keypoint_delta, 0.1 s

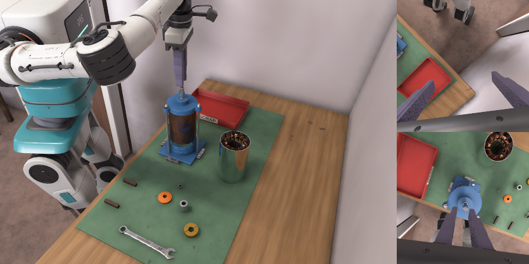R -42 447 764, 0 100 0, -20 0 -98, 26. L -99 435 1133, 0 100 0, -50 0 86, 128. Base. Camera 737, 2 65 76, 100 -2 0

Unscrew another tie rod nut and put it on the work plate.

R500501520507500498493500502 L500500500 B500500500
